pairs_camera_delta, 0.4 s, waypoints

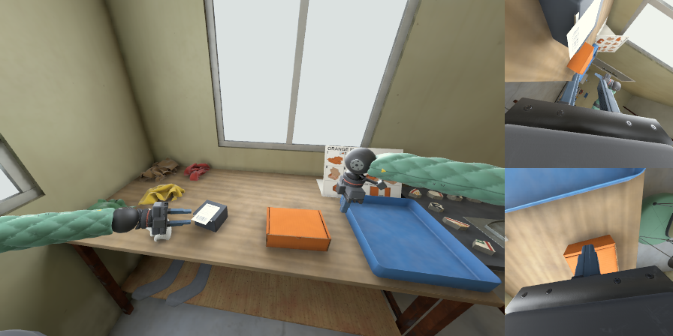R 355 159 653, 0 88 48, -13 47 -87, 0. L -255 193 665, 93 6 36, 13 -98 -17, 35. Base. Camera 625, 0 -88 -48

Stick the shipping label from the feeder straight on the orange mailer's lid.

R: position x=+0 y=+0 z=+2 rotation rx=-0.1 ry=+0.0 rz=+0.0 grip=+1 | L: position x=+9 y=+36 z=+44 rotation rx=+0.0 ry=+0.1 rz=+0.0 | base forward=+0 left=+0 turn_left=+0.0
